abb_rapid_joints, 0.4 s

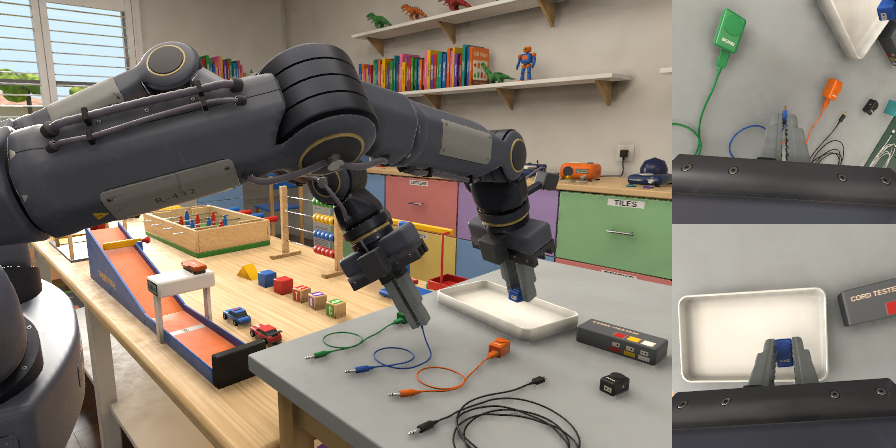R joints 12 71 34 38 124 -56 14, 765 -227 59, 40 5 -92, 0 -100 -5, 17. L joints -23 72 18 65 138 -31 90, 587 -199 44, 31 -42 -85, 47 -71 52, 4. Torso joints 449. Camera 165 -693 304, 50 84 -19, 86 -51 -2
T_ROB_R: MoveAbsJ [12.5,71.1,34.1,38.3,123.9,-56.4,14.3], vmax, fine, tool0;
T_ROB_R: g_MoveTo 17.0;
T_ROB_L: MoveAbsJ [-22.6,71.7,18.3,65.2,138.1,-30.6,90.4], vmax, fine, tool0;
T_ROB_L: g_MoveTo 3.8;
Set_torso [449.1];

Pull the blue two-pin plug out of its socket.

T_ROB_R: MoveAbsJ [11.8,75.5,32.4,35.3,121.4,-52.7,12.8], vmax, fine, tool0;
T_ROB_R: g_MoveTo 0.5;
T_ROB_L: MoveAbsJ [-23.9,75.6,17.8,58.5,139.4,-36.9,90.1], vmax, fine, tool0;
T_ROB_L: g_MoveTo 0.0;
